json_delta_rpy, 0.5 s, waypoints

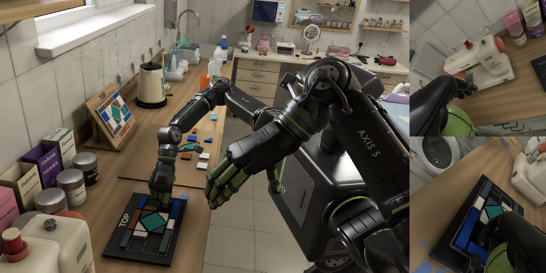R 406 -216 21, -1 -1 -100, 31 95 -2, 6, tips 18 32 107, 18 60 108, 6 45 63, -10 42 56, -22 42 51. L 315 184 384, 0 0 -100, -100 0 0, 96, tips 15 12 123, 21 -106 124, 4 -106 125, -13 -107 122, -28 -104 102. Base. Camera 490 589 725, -21 -85 -48, -98 19 7

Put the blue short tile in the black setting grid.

{"right": {"position": {"x": -0.4, "y": 0.1, "z": -0.1}, "grip": 0.11, "thumb": {"thumb_x": 0.6, "thumb_y": -3.6, "thumb_z": 0.2}, "index": {"index_x": -0.5, "index_y": 3.3, "index_z": 0.2}, "middle": {"middle_x": 0.0, "middle_y": -0.8, "middle_z": 0.5}, "ring": {"ring_x": -0.5, "ring_y": -0.6, "ring_z": 0.5}, "little": {"little_x": 0.6, "little_y": -0.9, "little_z": 0.4}}, "left": {"position": {"x": 0.1, "y": 0.1, "z": 0.0}, "rotation": {"roll": 0.0, "pitch": -0.1, "yaw": 0.0}}, "base": {"forward": 0.0, "left": 0.2, "turn_left": 0.0}}
